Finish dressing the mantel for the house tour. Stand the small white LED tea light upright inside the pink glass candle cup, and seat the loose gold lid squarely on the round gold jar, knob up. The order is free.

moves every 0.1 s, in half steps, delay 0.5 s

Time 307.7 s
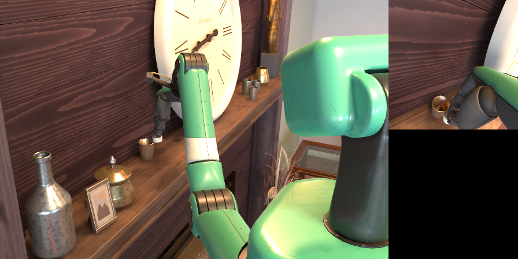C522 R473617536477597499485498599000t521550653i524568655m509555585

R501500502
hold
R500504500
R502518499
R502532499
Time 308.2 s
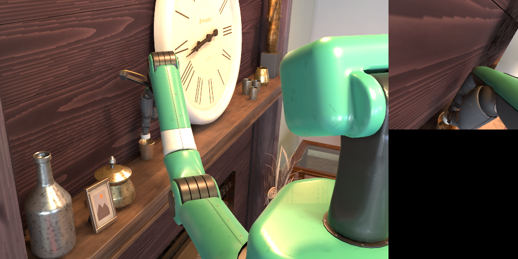C522 R464618544481598501502499600000t521550653i524568655m509555585

R499534498
R501530497
R499522498
R502518499
R500514500
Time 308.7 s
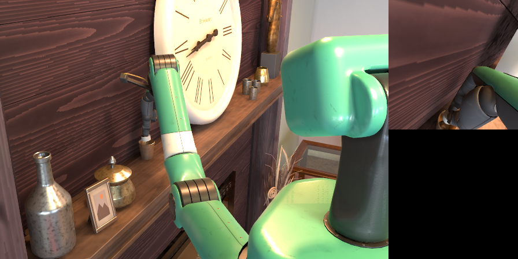C522 R464621544481598502501499600000t521550653i524568655m509555585

R500512500
R500508500
hold
hold
R500498500t501503499
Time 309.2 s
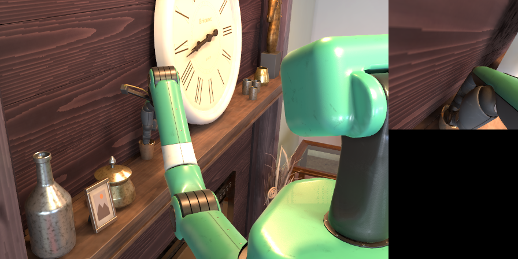C522 R464628544480598502501499600000t521550653i524568655m509555585

R500496500t500501500i500499500
R500492500t500499500i500501500
R500486500t500499500i500501500
R501474497t500498500i500502500
R502462496t500497500i499503500
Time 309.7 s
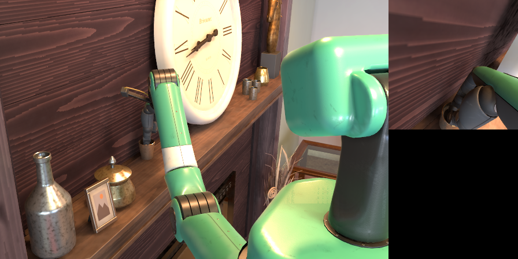C522 R464629544480598502501499600000t521550653i524568655m509555585

R504448488t500494500i499506500m500500501
R506442480t500489500i499510499m500499504
R508446478t501487500i499511499m500500503
R507460481t500490500m500500503
R502478489m500500503
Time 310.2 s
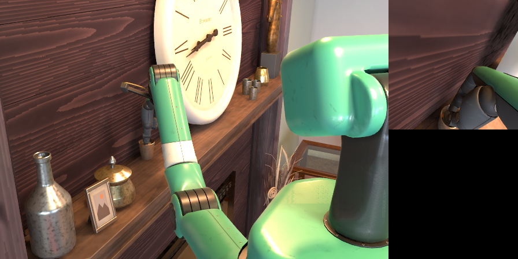C522 R464625543480598502501498600000t521548653i524570655m509555585

Rm500500503
R500500500t500499500m500500503
hold
R503498498m500500502
R512496490506496501500
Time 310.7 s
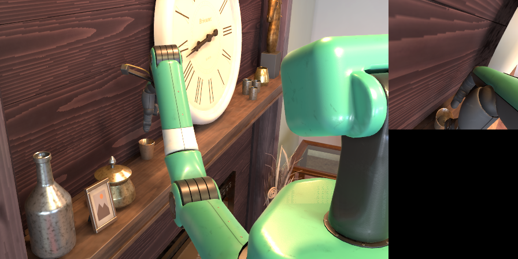C522 R466612539480598502501498600014t521534653i523582654m509555589

R525494479511488502500
R537492469515482505500
R546488461518478505500
R553486456519474504500
R554486455519474504500
